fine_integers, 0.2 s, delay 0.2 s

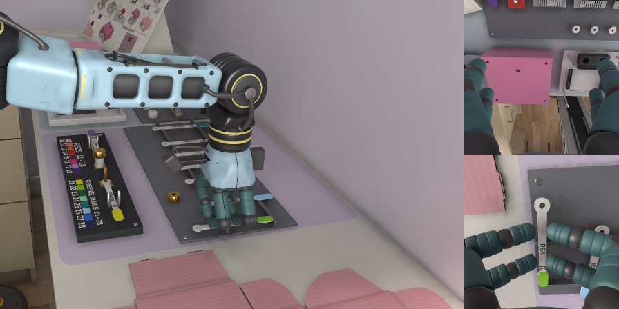R 505 -462 794, 0 0 -100, 5 100 0, 8, tips 19 -12 109, 19 12 109, -19 11 109, -19 -12 109. L 498 246 1023, 0 0 -100, 0 -100 0, 112, tips 19 66 131, 19 -66 131, -19 -66 131, -19 66 131. Base. Camera 243 -1046 1216, 38 82 -43, 92 -38 8
50486,-46223,79413,-808,-31363,63,803,1858,-1232,10870,1857,1190,10867,-1857,1145,10879,-1857,-1196,10867,49813,24602,102323,-31415,-8,38,11170,1855,6611,13104,1857,-6608,13104,-1857,-6608,13104,-1857,6614,13101,0,0,0

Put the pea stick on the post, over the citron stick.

50480,-46121,78568,-671,-31436,10,0,1858,-732,10870,1857,690,10867,-1857,645,10879,-1857,-696,10867,49821,24605,102316,-31430,-8,33,11170,1855,6611,13104,1857,-6608,13104,-1857,-6608,13104,-1857,6614,13101,-4,24,3
